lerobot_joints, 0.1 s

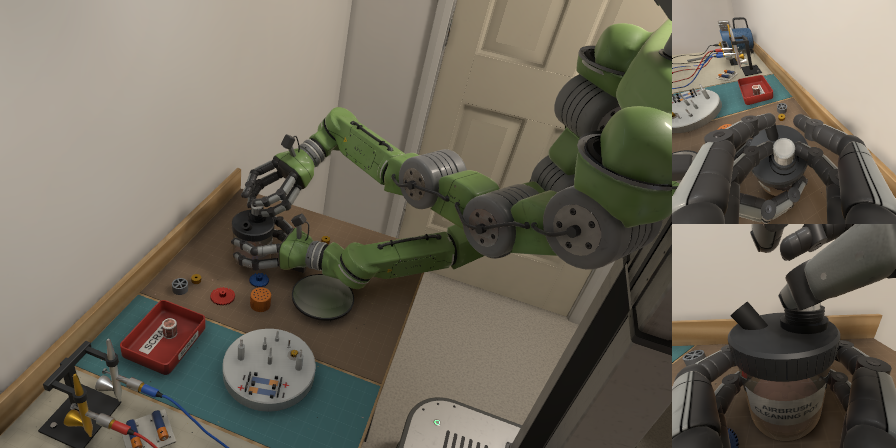R joints -36 -1 39 46 82 44 -11, 679 45 51, 99 -4 -12, -4 -100 0, 73, tips 18 -44 146, 18 45 146, -18 46 146, -18 -45 146. L joints -37 55 15 17 75 121 -34, 672 34 142, 40 81 -44, 90 -44 0, 19, tips 18 18 147, 18 -17 146, -18 -18 146, -18 18 147. Torso joints 643. Base. Camera 264 901 828, 20 -77 -60, -93 -34 12
{"right_j1.pos": -36.0, "right_j2.pos": -1.0, "right_j3.pos": 39.2, "right_j4.pos": 46.2, "right_j5.pos": 82.3, "right_j6.pos": 44.1, "right_j7.pos": -11.1, "right_grip.pos": 58, "right_thumb_x.pos": 18.5, "right_thumb_y.pos": -44.0, "right_thumb_z.pos": 146.5, "right_index_x.pos": 18.4, "right_index_y.pos": 45.1, "right_index_z.pos": 146.5, "right_middle_x.pos": -18.4, "right_middle_y.pos": 46.1, "right_middle_z.pos": 146.4, "right_ring_x.pos": -18.4, "right_ring_y.pos": -44.6, "right_ring_z.pos": 146.2, "left_j1.pos": -36.8, "left_j2.pos": 54.9, "left_j3.pos": 14.8, "left_j4.pos": 17.4, "left_j5.pos": 75.1, "left_j6.pos": 121.4, "left_j7.pos": -34.2, "left_grip.pos": 15, "left_thumb_x.pos": 18.2, "left_thumb_y.pos": 17.6, "left_thumb_z.pos": 146.5, "left_index_x.pos": 18.4, "left_index_y.pos": -17.3, "left_index_z.pos": 146.4, "left_middle_x.pos": -18.4, "left_middle_y.pos": -18.0, "left_middle_z.pos": 146.3, "left_ring_x.pos": -18.4, "left_ring_y.pos": 18.5, "left_ring_z.pos": 146.6, "t1.pos": 642.6, "forward.pos": 0.0, "left.pos": 0.0, "turn_left.pos": 0.0}

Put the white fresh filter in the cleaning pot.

{"right_j1.pos": -36.0, "right_j2.pos": -1.1, "right_j3.pos": 39.3, "right_j4.pos": 46.2, "right_j5.pos": 82.6, "right_j6.pos": 44.1, "right_j7.pos": -11.1, "right_grip.pos": 46, "right_thumb_x.pos": 18.4, "right_thumb_y.pos": -13.7, "right_thumb_z.pos": 140.8, "right_index_x.pos": 19.4, "right_index_y.pos": -0.7, "right_index_z.pos": 132.6, "right_middle_x.pos": -17.4, "right_middle_y.pos": 0.3, "right_middle_z.pos": 133.4, "right_ring_x.pos": -17.4, "right_ring_y.pos": 0.5, "right_ring_z.pos": 132.2, "left_j1.pos": -36.7, "left_j2.pos": 55.6, "left_j3.pos": 13.6, "left_j4.pos": 17.4, "left_j5.pos": 75.5, "left_j6.pos": 120.8, "left_j7.pos": -33.3, "left_grip.pos": 15, "left_thumb_x.pos": 18.2, "left_thumb_y.pos": 17.8, "left_thumb_z.pos": 146.6, "left_index_x.pos": 18.4, "left_index_y.pos": -17.6, "left_index_z.pos": 146.5, "left_middle_x.pos": -18.4, "left_middle_y.pos": -7.4, "left_middle_z.pos": 142.6, "left_ring_x.pos": -18.4, "left_ring_y.pos": 6.2, "left_ring_z.pos": 142.6, "t1.pos": 642.5, "forward.pos": 0.0, "left.pos": 0.1, "turn_left.pos": 0.0}
